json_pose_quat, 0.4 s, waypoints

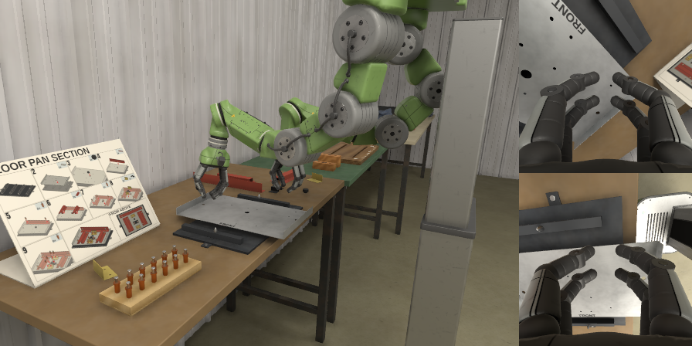R 388 -112 955, 6 -2 -100, -99 8 -7, 26, tips 18 -21 146, 18 21 147, -18 21 147, -18 -21 146. L 570 88 955, 13 15 -98, 69 70 20, 16, tips 18 16 147, 18 -16 146, -18 -16 146, -18 16 146. Base. Camera -121 1062 1352, 45 -85 -27, -88 -47 2
{"right": {"position": [0.388, -0.112, 0.955], "rotation": [0.017, -0.678, 0.734, -0.029], "gripper": 0.026, "thumb": [0.018, -0.021, 0.146], "index": [0.018, 0.021, 0.147], "middle": [-0.018, 0.021, 0.147], "ring": [-0.018, -0.021, 0.146]}, "left": {"position": [0.570, 0.088, 0.955], "rotation": [0.031, 0.376, 0.921, 0.095], "gripper": 0.016, "thumb": [0.018, 0.016, 0.147], "index": [0.018, -0.016, 0.146], "middle": [-0.018, -0.016, 0.146], "ring": [-0.018, 0.016, 0.146]}, "base": [0.000, 0.000, 0.000]}

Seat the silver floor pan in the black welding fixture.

{"right": {"position": [0.317, -0.093, 0.954], "rotation": [0.002, -0.703, 0.711, -0.009]}, "left": {"position": [0.637, 0.100, 0.955], "rotation": [0.062, 0.609, 0.787, 0.082]}, "base": [0.000, 0.000, -0.001]}
